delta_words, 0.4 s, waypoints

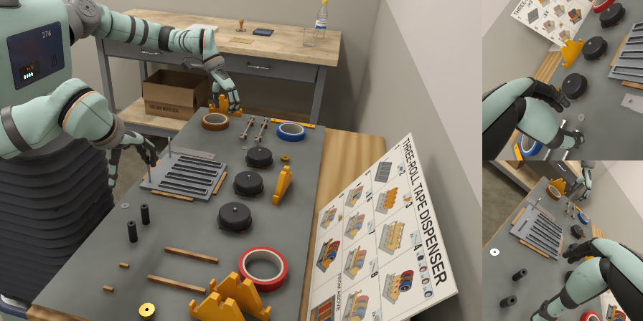R -197 430 611, 0 100 0, 54 0 84, 81, tips 13 -10 103, 18 89 104, 3 90 105. L -27 478 1041, 0 100 0, -79 0 61, 40, tips 13 -12 105, 20 -63 106, 5 -66 105. Base. Camera 621, 3 54 84, 100 -5 0

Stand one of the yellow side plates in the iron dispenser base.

R right 0t500500500i500500500m500500500 L down 9 away 60 cw 17 close 16t500488499i500508499m500508499 B500500500
